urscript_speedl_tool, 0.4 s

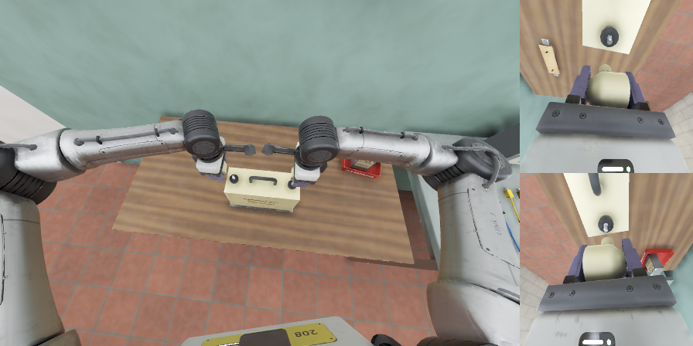R 117 466 203, 0 100 0, 10 0 99, 47. L -125 473 227, -1 100 1, -10 0 -99, 47. Base. Head -7 66. Camera 738, 0 91 41, 100 0 0

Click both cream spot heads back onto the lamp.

speedl(in_tool([0.013, -0.003, 0.034, 0.00, 0.00, 0.00]), a=5) # right
rq_move(154) # right
speedl(in_tool([0.076, -0.001, 0.014, 0.00, 0.00, 0.00]), a=5) # left
rq_move(154) # left
set_base([0.000, 0.000, 0.000])
set_head([0.00, 0.00])
